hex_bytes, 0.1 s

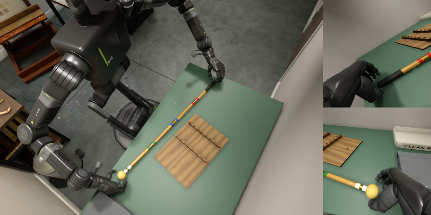R -329 1036 144, 19 85 49, 68 25 -69, 61, tips 14 9 124, 22 85 126, 4 86 126, -14 68 119, -29 95 107. L 207 1046 708, 0 93 -37, -64 29 71, 37, tips 14 -22 124, 22 -74 126, 4 -73 126, -11 -64 120, -28 -68 110. Base. Camera 1860, -10 89 45, 99 11 0

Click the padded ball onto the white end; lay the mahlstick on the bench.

81B7F274880080080035A80080080080080080080080080080182B8018008008008117ED7588008008008858008008008008008008008008007FC7D2805800800800800800800
